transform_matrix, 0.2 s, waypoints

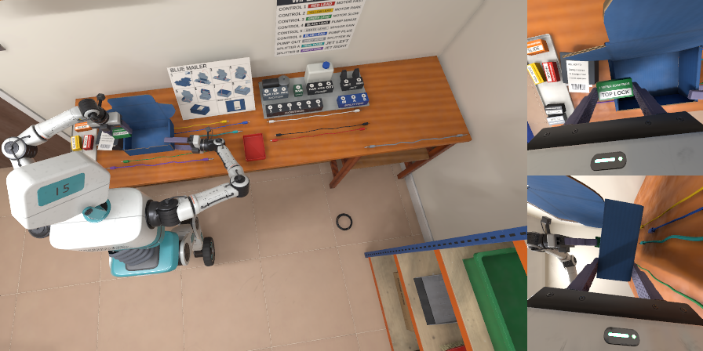R 459 -167 914, 15 99 -1, -1 -1 -100, 73. L 502 44 999, 11 1 -99, 4 -100 -1, 80. Base. Camera -200 -592 2217, 32 -3 -95, -10 -100 0
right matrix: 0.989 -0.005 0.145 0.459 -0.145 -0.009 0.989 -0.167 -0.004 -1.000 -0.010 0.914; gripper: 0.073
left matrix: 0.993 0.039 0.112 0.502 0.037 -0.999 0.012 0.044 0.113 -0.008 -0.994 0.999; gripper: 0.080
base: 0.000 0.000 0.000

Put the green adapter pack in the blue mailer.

right matrix: 0.989 -0.002 0.146 0.459 -0.146 -0.001 0.989 -0.167 -0.002 -1.000 -0.002 0.915; gripper: 0.064
left matrix: 0.987 0.101 0.124 0.502 0.100 -0.995 0.012 -0.019 0.124 0.001 -0.992 1.000; gripper: 0.071
